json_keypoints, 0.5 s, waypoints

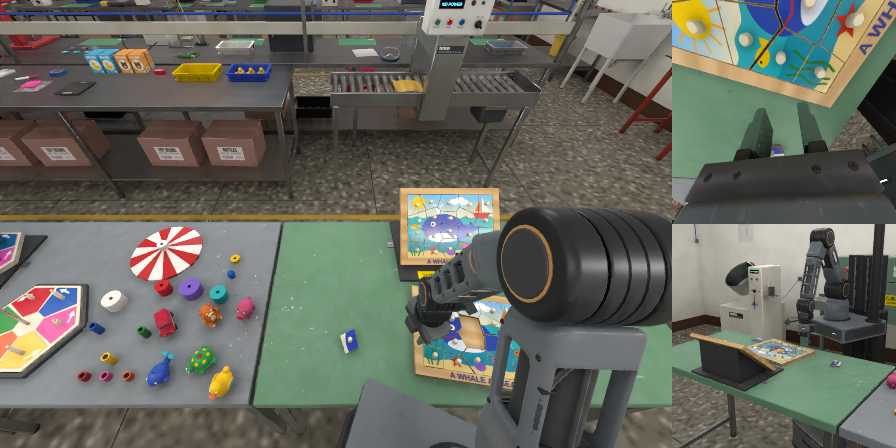R 346 105 84, 0 -1 -100, -74 -68 0, 34. Base. Camera 13 197 775, 63 26 -74, 38 -92 0
{"arm": {"points": [345.6, 106.4, 204.2, 366.0, 123.6, 84.2, 326.3, 87.2, 84.3]}, "base": [0.0, 0.0, 0.000]}

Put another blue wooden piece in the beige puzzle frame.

{"arm": {"points": [302.2, 232.9, 200.6, 308.7, 259.2, 80.6, 296.5, 206.7, 80.6]}}
